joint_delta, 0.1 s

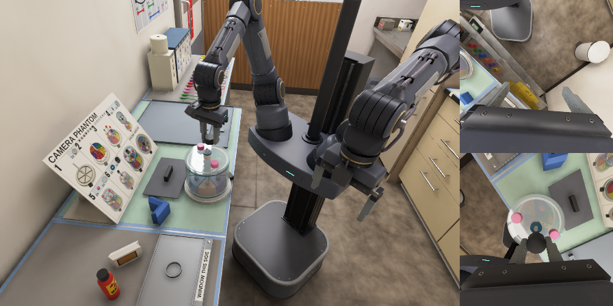R joints -26 21 -7 101 -18 66 -172, 422 -127 225, -1 0 -100, 34 -94 0, 37. L joints -17 5 -23 94 -18 80 -3, 397 324 307, 0 0 -100, 0 100 0, 110. Torso joints 574. Base. Camera 854 459 758, -52 -58 -63, -76 64 4

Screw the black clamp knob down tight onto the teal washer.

R501501500502499496501464
